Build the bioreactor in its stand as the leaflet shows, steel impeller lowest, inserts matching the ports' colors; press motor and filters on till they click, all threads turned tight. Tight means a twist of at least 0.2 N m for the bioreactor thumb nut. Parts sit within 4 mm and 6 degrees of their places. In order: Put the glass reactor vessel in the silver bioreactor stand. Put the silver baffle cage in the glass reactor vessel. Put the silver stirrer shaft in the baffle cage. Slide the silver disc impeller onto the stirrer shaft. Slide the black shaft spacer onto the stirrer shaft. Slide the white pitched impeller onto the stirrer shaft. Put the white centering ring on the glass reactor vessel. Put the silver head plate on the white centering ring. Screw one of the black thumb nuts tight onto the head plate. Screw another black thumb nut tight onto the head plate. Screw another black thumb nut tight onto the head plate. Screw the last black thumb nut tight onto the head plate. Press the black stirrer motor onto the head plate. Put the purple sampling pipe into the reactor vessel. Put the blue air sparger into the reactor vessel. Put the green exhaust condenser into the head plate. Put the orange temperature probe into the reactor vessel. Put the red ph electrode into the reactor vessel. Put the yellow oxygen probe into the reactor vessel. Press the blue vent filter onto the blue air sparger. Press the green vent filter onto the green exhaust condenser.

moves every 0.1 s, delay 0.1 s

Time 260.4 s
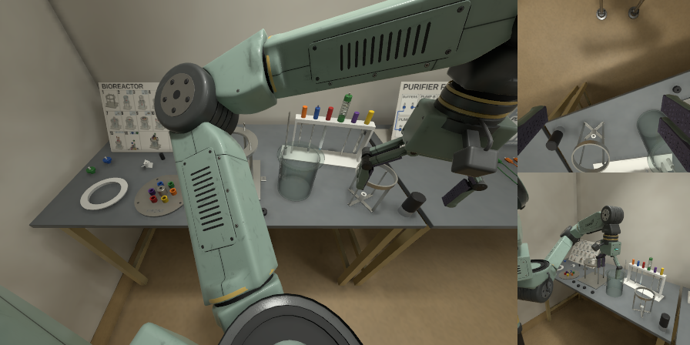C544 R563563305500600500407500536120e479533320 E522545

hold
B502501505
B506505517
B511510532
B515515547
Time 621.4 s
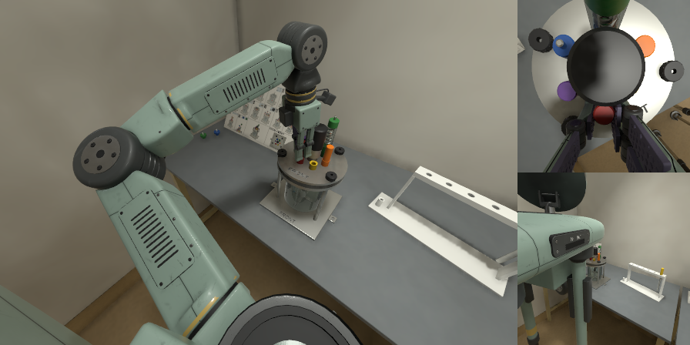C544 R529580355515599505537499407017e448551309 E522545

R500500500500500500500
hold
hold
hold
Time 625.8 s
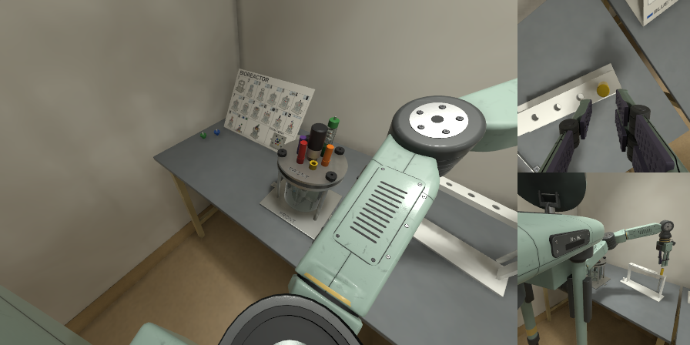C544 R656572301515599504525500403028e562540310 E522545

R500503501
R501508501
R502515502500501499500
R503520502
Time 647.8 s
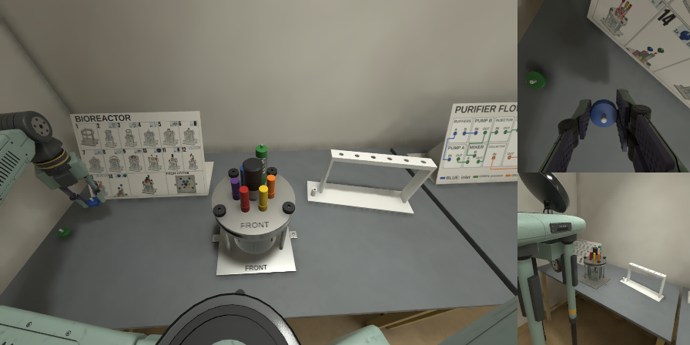C544 R376615341499600501573500568030e407562256 E479545

R549472497500494499500e502486490
R548472497500493499500e502488494
R549471498500493498500e504484496
R549472498500494499500e505481499
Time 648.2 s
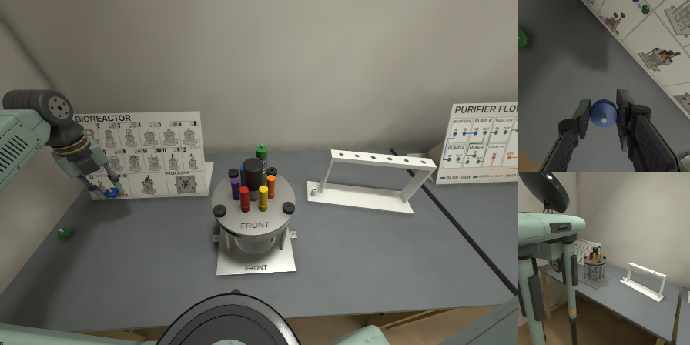C544 R397603340499600501566500575030e408556251 E479545

R549472498499494499500
R549472498499493499500
R549472498500493499500
R549472498500494499500
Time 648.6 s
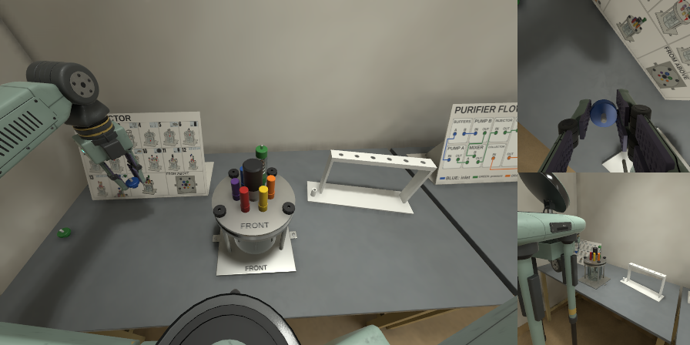C544 R418591339499600500558500581030e411547250 E479545

R548472498500494499500
R548472498500494499500
R548472498500494498500e511481512
R549472498500494499500e507491519
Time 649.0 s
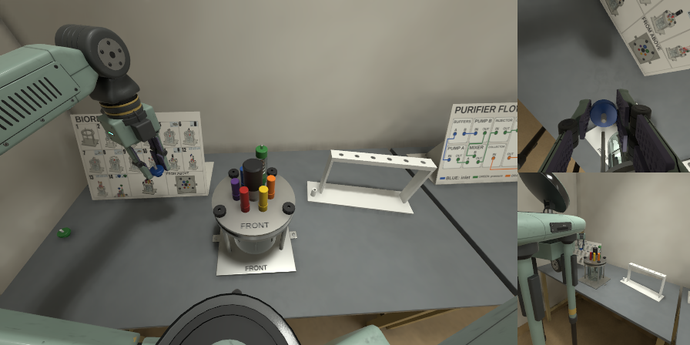C544 R439578337499600501550500587030e415537252 E479545

R548473498499493499500e508490521
R548473498499493499500e510489523
R550473498500494499500e511490525
R551474497500494499500e512491528
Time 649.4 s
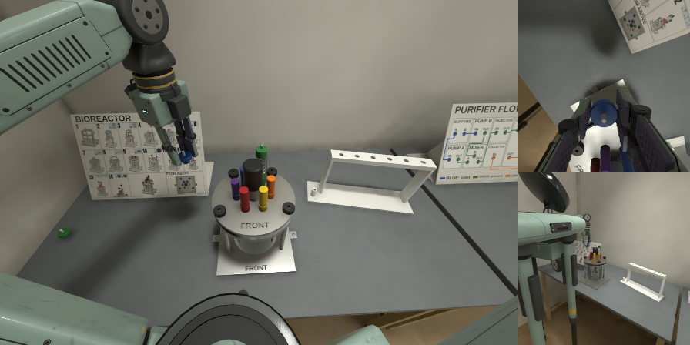C544 R458568337499600500542500591030e419532261 E479545

R548479496500494499500e513491527
R546483495500494499500e513494527
R540493493500495500500e510499525
R533502493499496499500e508499517
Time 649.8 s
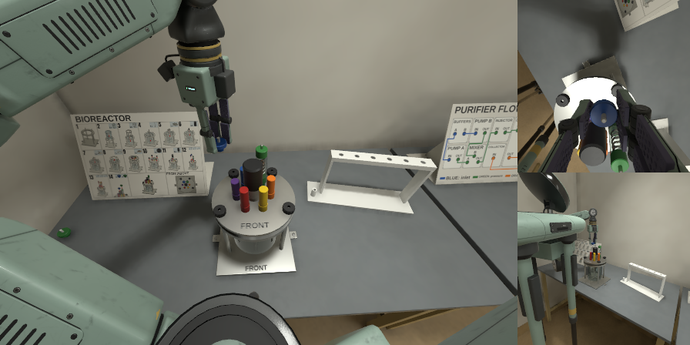C544 R482557335500600501533499595030e425528272 E479545

R520508495499497499500e503502510
R509510497e498507507
R504507499e497507505
hold
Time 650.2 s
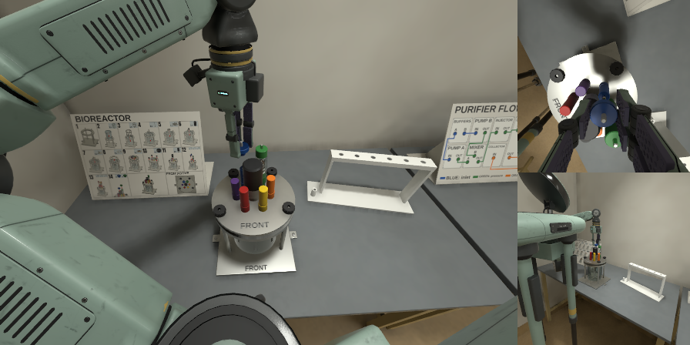C544 R491559332500600500528500596030e426529278 E479545

hold
hold
hold
R499502500
R499504500
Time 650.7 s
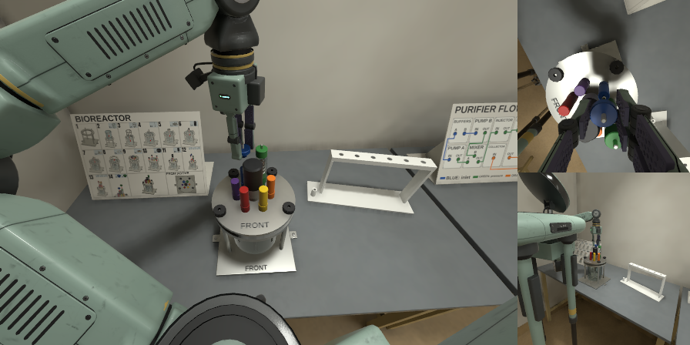C544 R492560332500600500528500596030e426529278 E479545

R499505501
R499505501
R500505500
R500505500
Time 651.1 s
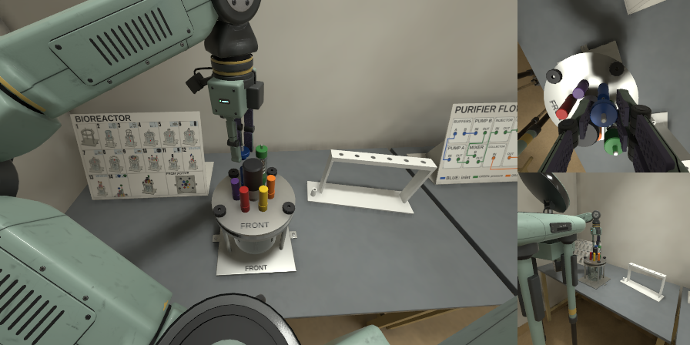C544 R491562333500600500528500596030e426530278 E479545

R500506500
R500506500
R500505500
R500505500
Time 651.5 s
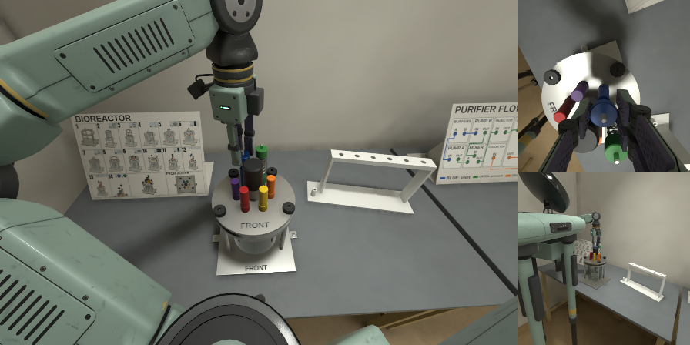C544 R491564333500600500528500596030e425531278 E479545

R500505500
R500505500
R500505500
R500506500
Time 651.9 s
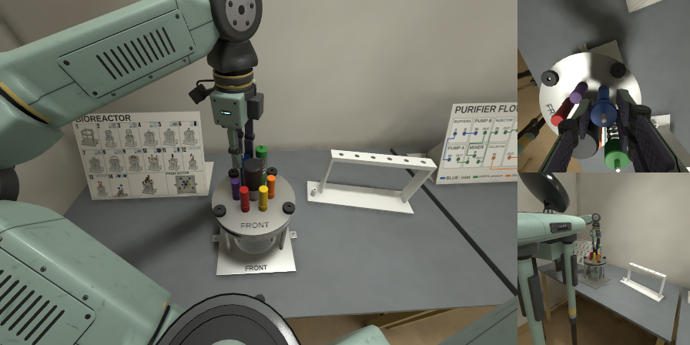C544 R491566333500600500528500596030e424532278 E479545

R500506500
R500506500
R500505500
R500506500
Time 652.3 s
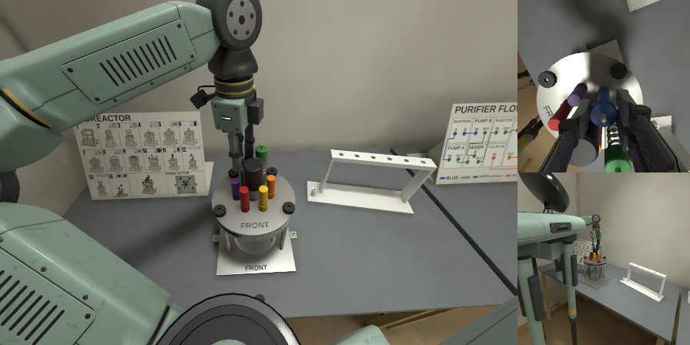C544 R491569333500600500528500596030e424533278 E479545

R500508500
R500509500
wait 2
R500507500
R500505500
R500503500
R500501500
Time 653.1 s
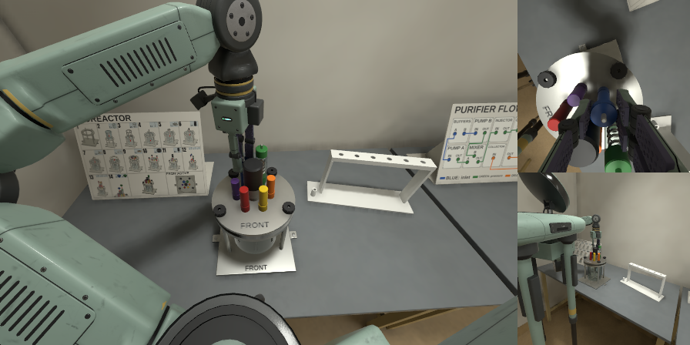C544 R492569333500600500528500596030e424533278 E479545

hold
hold
R500501500500500500510
R500501500500500500508
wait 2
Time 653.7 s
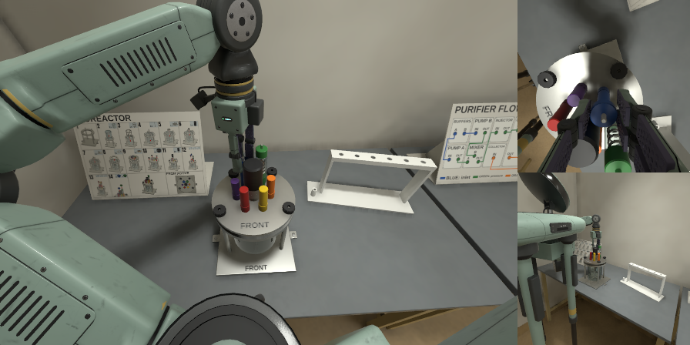C544 R492569333500600500528500596034e424533278 E479545

R500497500
R500492500
R500484500e503496501
R500474500e506492502
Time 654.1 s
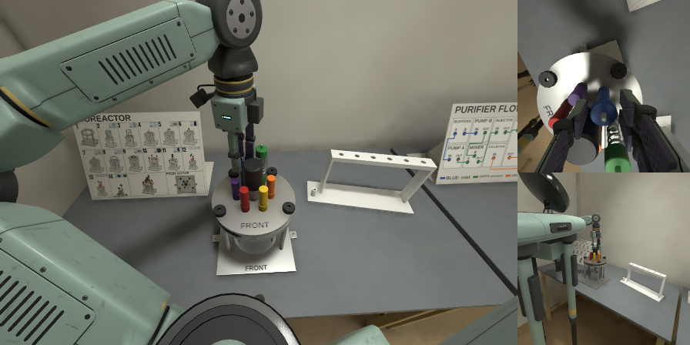C544 R491567333500600500528500596038e424532278 E479545

R498472500
R494477500
R485486499500500500506
R473495499
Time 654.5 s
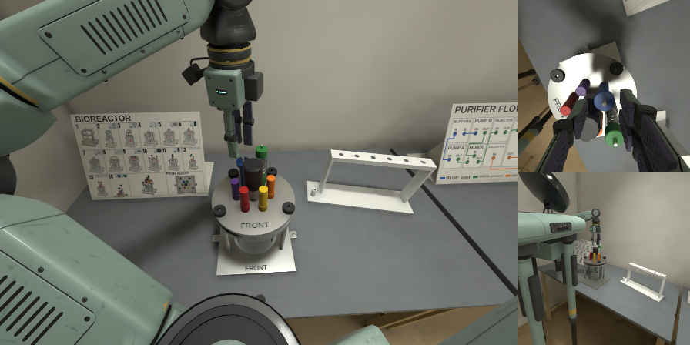C544 R490557333500600500528500596038e426529278 E479545

R462505498
R454512498e479523481
R452516498e480524479
R451519497e484514468
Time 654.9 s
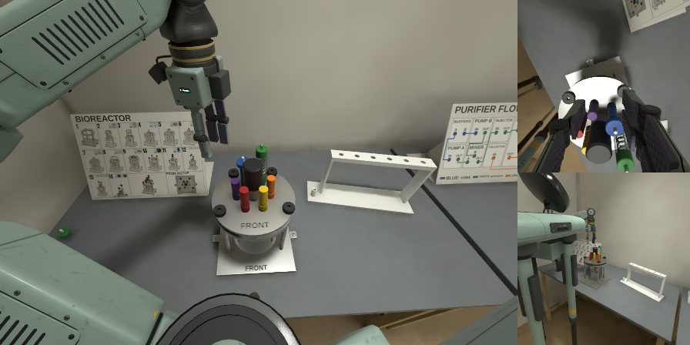C544 R475558332501600500528499596044e420535271 E479545

R452520497e488509466
R451521497e492505465
R452521498500501501500e493508470
R452521498e492513475
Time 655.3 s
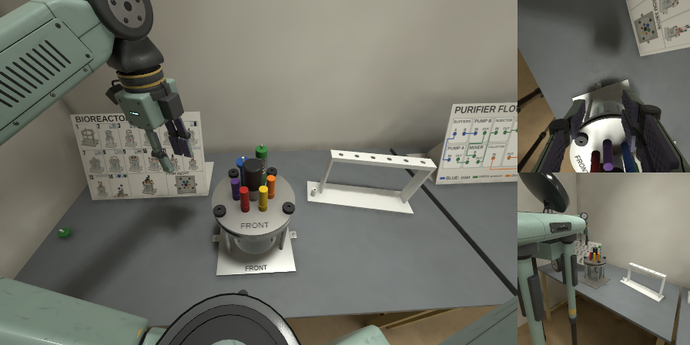C544 R454567330501600500528500596044e414540257 E479545

R451521498e495507474
R451522497e497506476
R452521497
R451521498e497509484
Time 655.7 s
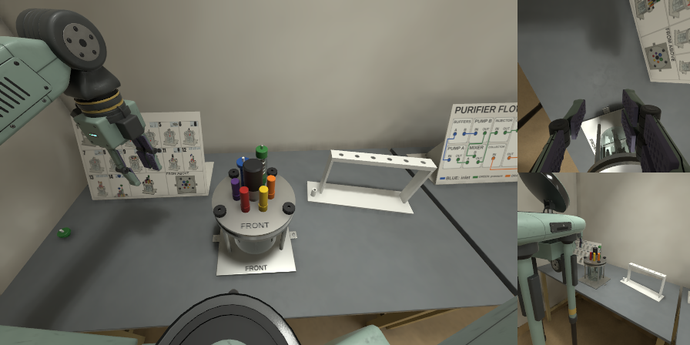C544 R435575329500600500529500596044e412544246 E479545

R451521498e500501485
R452521497e499505489
R452520498501501501500
R451521498
